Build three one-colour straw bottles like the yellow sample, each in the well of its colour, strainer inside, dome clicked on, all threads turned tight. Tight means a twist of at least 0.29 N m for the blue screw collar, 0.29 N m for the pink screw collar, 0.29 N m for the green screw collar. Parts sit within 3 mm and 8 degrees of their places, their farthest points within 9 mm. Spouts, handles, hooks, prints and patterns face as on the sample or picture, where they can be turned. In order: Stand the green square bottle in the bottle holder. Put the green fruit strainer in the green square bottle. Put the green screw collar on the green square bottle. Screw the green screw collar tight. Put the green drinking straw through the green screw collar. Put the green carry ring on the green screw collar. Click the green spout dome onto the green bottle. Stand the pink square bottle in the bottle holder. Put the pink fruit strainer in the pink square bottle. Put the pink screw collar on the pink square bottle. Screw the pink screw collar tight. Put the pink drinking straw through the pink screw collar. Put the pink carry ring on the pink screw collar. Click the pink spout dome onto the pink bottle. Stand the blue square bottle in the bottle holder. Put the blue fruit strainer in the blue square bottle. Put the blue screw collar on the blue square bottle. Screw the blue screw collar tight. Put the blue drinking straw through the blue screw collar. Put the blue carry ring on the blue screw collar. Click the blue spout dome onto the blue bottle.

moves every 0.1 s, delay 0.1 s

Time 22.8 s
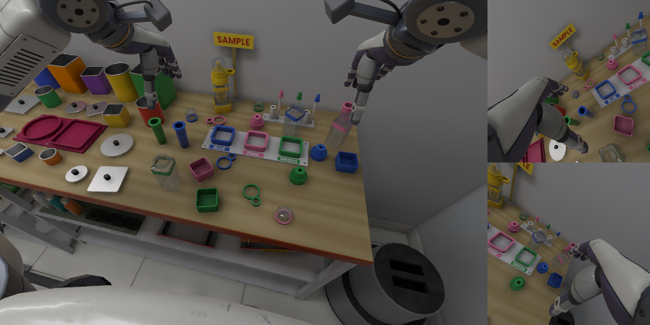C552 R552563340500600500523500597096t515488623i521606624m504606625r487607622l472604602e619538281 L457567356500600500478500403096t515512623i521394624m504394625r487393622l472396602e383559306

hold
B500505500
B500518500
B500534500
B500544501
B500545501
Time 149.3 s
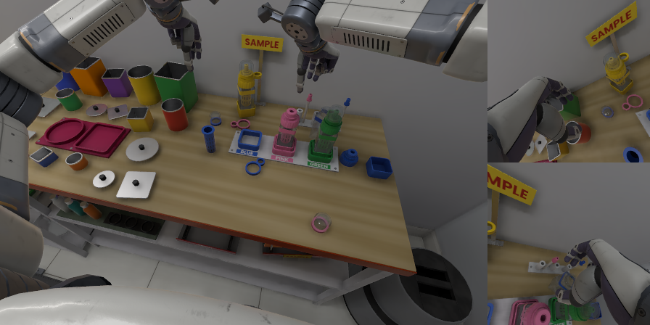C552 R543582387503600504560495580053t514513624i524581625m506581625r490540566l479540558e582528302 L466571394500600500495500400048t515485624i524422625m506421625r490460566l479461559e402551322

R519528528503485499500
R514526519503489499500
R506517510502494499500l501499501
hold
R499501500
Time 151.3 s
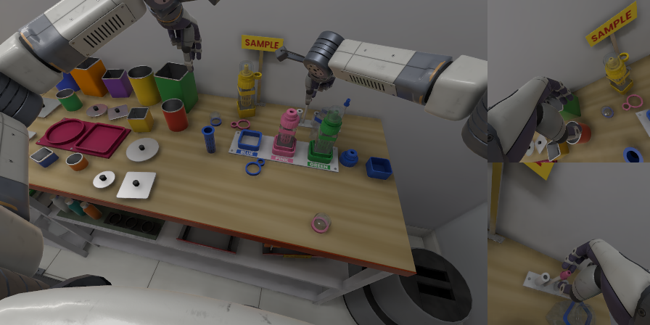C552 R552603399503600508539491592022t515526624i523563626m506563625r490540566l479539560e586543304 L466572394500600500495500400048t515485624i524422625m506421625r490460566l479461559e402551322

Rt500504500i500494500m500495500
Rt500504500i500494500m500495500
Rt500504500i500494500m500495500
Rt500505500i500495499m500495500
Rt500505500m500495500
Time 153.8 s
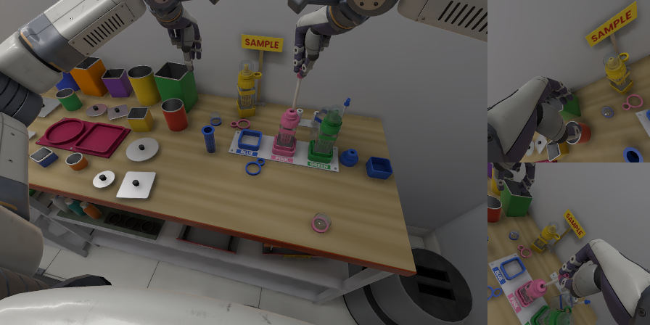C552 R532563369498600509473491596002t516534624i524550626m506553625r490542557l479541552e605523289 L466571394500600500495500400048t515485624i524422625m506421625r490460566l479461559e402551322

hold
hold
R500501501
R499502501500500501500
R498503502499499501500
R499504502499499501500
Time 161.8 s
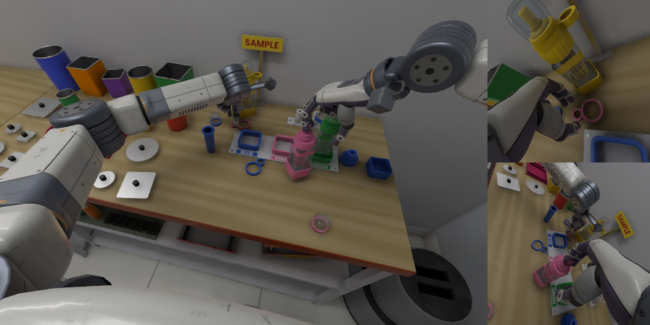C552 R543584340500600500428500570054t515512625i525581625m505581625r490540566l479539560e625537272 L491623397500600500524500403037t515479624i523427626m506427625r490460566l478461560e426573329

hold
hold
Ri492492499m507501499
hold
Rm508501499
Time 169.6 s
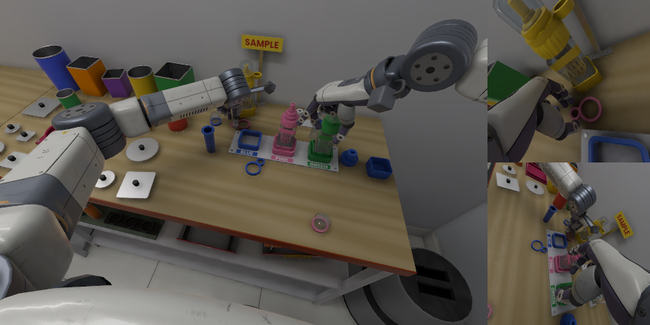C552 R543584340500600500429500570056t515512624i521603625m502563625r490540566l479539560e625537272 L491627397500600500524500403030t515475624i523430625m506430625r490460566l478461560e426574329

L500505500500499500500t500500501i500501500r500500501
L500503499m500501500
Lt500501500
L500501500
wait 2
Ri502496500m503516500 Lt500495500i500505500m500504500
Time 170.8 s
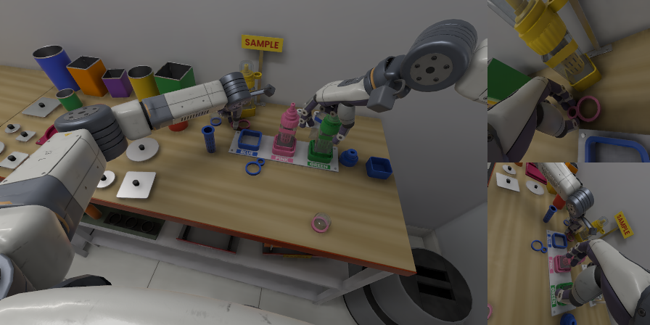C552 R543584340500600500429500570059t515512624i523592626m506581626r490540566l479539560e625537272 L491628397500600500525500403022t515472625i524435626m506436625r490460567l478461560e426576329

Rt500505500i500501500m500498500l500500499 Lt500493498i500504499m500501499r500500499l501500499
Rt501515498i499499500m500493498r500500497l500500498 Lt501489497i499505499m500502498r500500497l501500497
Rt500503500i500497500m500498500r500500499l500500499
Rt500495500m500503500r500500501l500500501 Li499505499m500503499r500500497l501500497
L500499500500501500500t501491498r500500497l500500498
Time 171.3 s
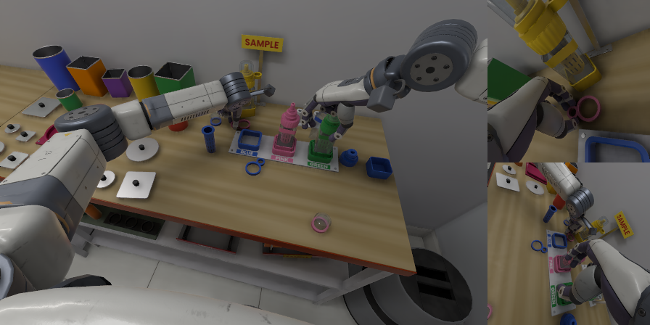C552 R543584340500600500429500570044t515521624i523584626m506577624r490540565l479539558e625537272 L491628397500600500525500403020t515471624i524436626m506437625r490460564l479460557e426576329

L500491498500503500500r500500497l500500498
Rt500498500 L500482496500506500500r500500497l500500498e490490500
L501476493500512500500e485485500
L502475489500517500500r500499497l500499498
L504474488500519500500
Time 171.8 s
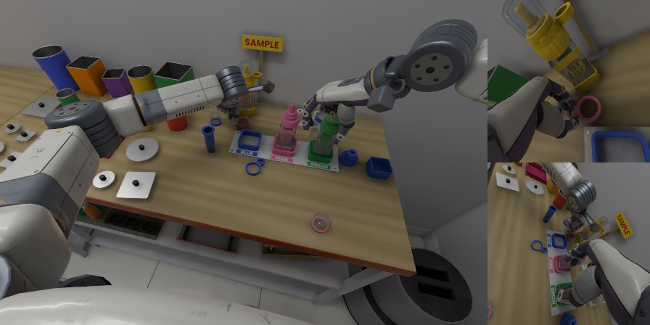C552 R543584340500600500429500570053t515513624i524582626m506581625r490540566l479539560e625537272 L491623396500600500516500401020t515471624i524436626m506437625r490460560l479460554e423572328

R500500500500499500500 L506475489500520500500
L508474490500520500500r499499498l500499498
L509475490499520500500
L511475490499520500500
L511476491500520500500r500498499
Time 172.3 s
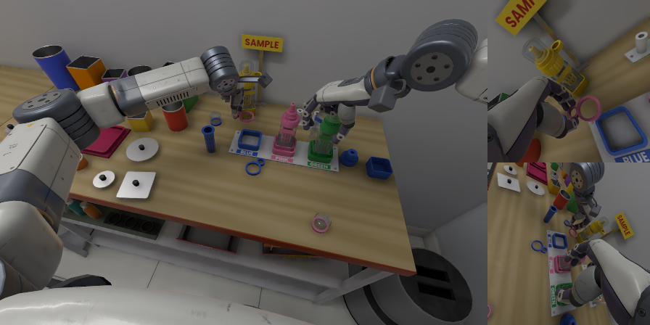C552 R544584340500600500428500569054t515513624i524582626m506581625r490540566l479539560e625537272 L494610390499600500482500402020t515471624i524436626m506437625r490459557l478459551e416567327

L512477491500520500500
L513477491500519499500
L515477492500519499500
L515477492500520500500e503487503
L516478493500520500500
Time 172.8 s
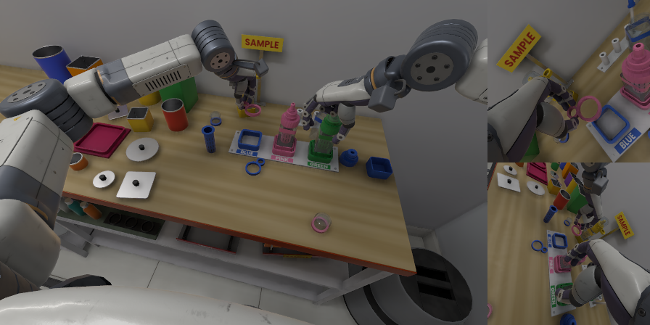C552 R544584340500600500428500569054t515513624i524582626m506581625r490540566l479539560e625537272 L501597386500600501449500414020t515471624i524436626m506437625r490457556l478459551e415562328

L517479493500520500500
L519481493499519500500
L520480493500520500500
R500500500 L521482493500520500500
L521483493500520500500
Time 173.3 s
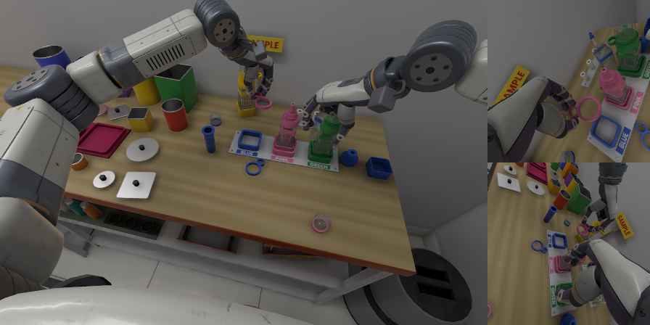C552 R544584340500600500428500569054t515513624i524582626m506581625r490540566l479539560e625537272 L510587382499600500422500437020t515471624i524436626m506437625r490457556l478459551e420558330

L523485493500520500500
L524487494500520500500
L526491495500519500500
L527495496500519500500
L528500497500520500500
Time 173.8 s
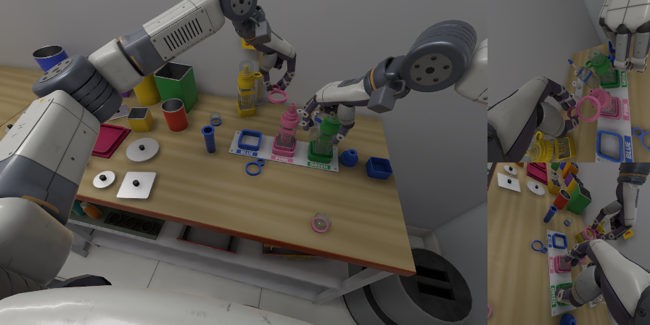C552 R543584340500600500428500569054t515513624i524582626m506581625r490540566l479539560e625537272 L522580379499600501405500468020t515471624i524436626m506437625r490457556l478459551e431555333

L526504498500519500500
L521508499500516500500
L515509500500512500500t502492498i499506498m499504498
L508506500500507500500
hold
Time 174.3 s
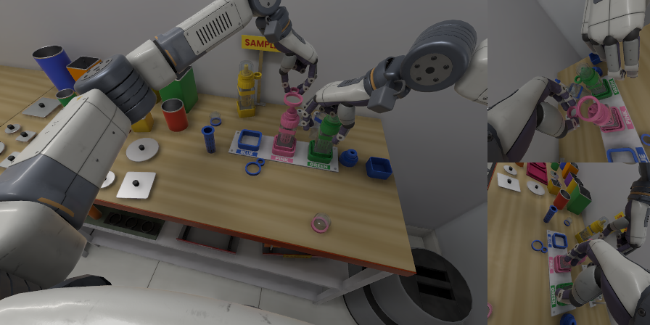C552 R543584340500600500428500569054t515513624i524582626m506581625r490540566l479539560e625537272 L533582378499600501400500497019t515471624i524436626m506437625r490457556l478459551e446556335

hold
hold
hold
L500507502497501501500
L500515503495501502500
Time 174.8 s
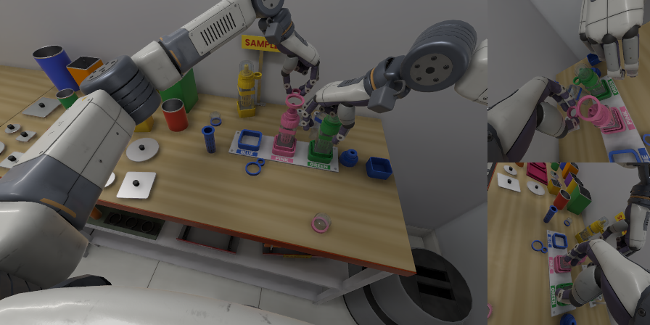C552 R543584340500600500428500569054t515513624i524582626m506581625r490540566l479539560e625537272 L534582378500600500400500500019t516471624i524436625m505438624r490457556l478459551e447556335

L500519503496501502500
L501517501t500492498m501502499
L500514500
L500513500e498504500
L499512500
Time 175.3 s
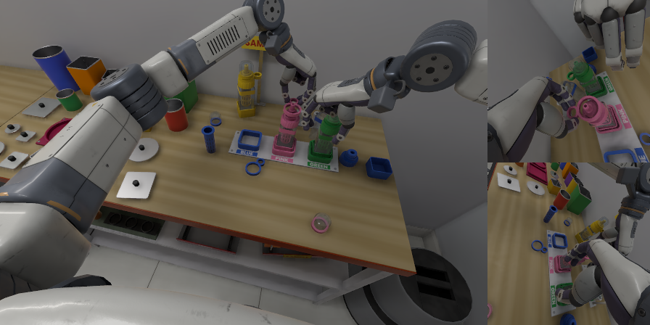C552 R543584340500600500428500569054t515513624i524582626m506581625r490540566l479539560e625537272 L534591378498600496400498501019t515471624i524436625m506437624r490457556l478459551e450559334

L500511500
L500509500
L500507500
hold
hold
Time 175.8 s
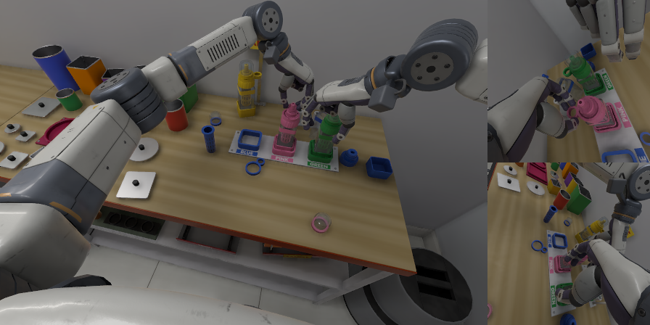C552 R543584340500600500428500569054t515513624i524582626m506581625r490540566l479539560e625537272 L534595378498600496400498501019t515471624i524436625m507437624r490457556l478459551e449561334

hold
R501508489500496500500 Lt500496499i500503499m500501499
R502517478500491500500 L500498500t499500500i500501500m500501500
R504526466500487500500e514513481 L501497500t500502500i500498500m500498500
R505530459500484500500e515513477 L501494500t500504500i500496500m500496500
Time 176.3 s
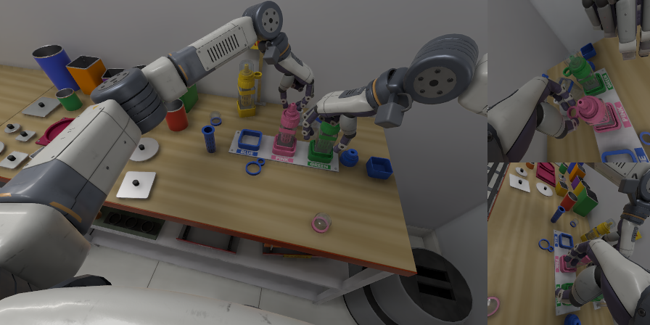C552 R544588335500600500423500563054t515513624i524582626m506581625r490540566l479539560e627539270 L534595378498600496400498501021t515472624i524436625m507437624r490457556l478459551e449561334

R506533455500483500500 L500485500t500510500i500488500m500488500r500501502l500501501
R505534456499482500500 L498474499t500513500i500485500m500485501r500503503l501503503
R505535457499482500500 L489466499500496500500i500489500r500501505l501502505
R504536460499482500500 L476466499500492500500r500501503
R503533470500485500500 L462472499501488500500r500500502l500500502e459490499
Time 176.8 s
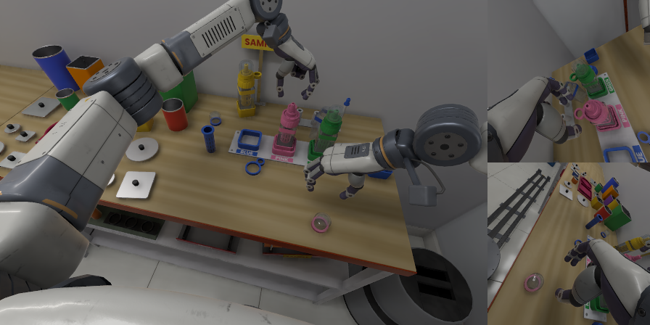C552 R547605312500600500407500537054t515513624i524582626m506581625r490540566l479539560e634548258 L531584378498600496400497498050t515485624i524420625m507421625r490459560l479461555e448557335

R501527481500489500500 L454480498501487500500r500500502l500500502e450494495
R501517491500494500500 L448485498501485499500r500500502e445495492
L448488497501485499500r500500502
L448488497501485500500r500500502l500500502
L450488497501486500500r500500502
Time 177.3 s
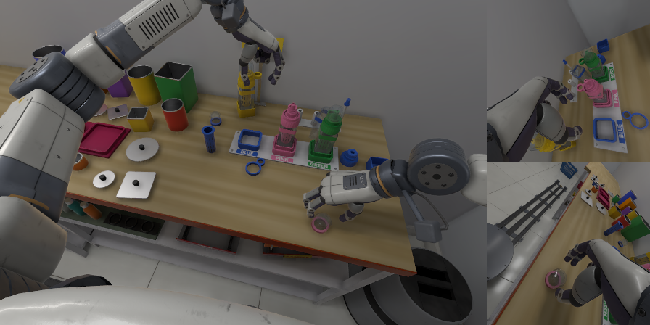C552 R548615305500600500403500524054t515513624i524582626m506581625r490540566l479539560e636553254 L507574377499600498404499473052t515487624i524420625m507420625r490459563l478461557e423554331

L449489497501486500500r500500502
L448491497500485500500l501500501
L448493497500485500500r500501501
L449496498501486500500e461496475
L459502498501488501500
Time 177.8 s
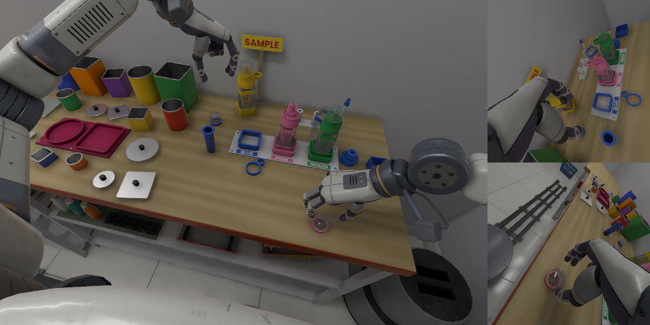C552 R548615305500600500403500524054t515513624i524582626m506581625r490540566l479539560e636553254 L481570375500600500414500449052t515487624i524420625m507420625r490460566l479461559e401553322

L471506498500491501500
L485506499500495500500
hold
R500500500
hold
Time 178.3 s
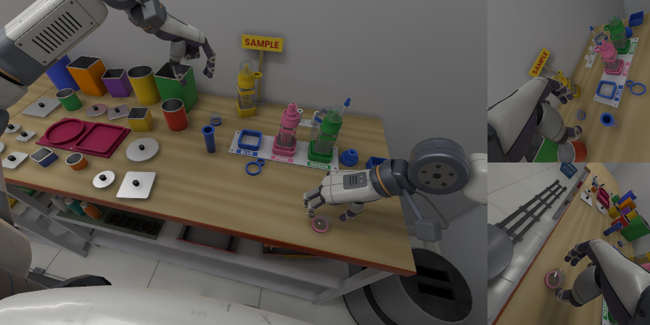C552 R548615305500600500403500524054t515513624i524582626m506581625r490540566l479539560e636553254 L471571375500600501420500440052t515487624i524420625m507420625r490460566l479461559e391553314

hold
R499515500499499500500t500505500i500495499m500495500
R498528500499498500500
R499529500t500505500i500495500m500495500
R500519500t500504500i500495500m500495500
R500509500t500504500m500495500
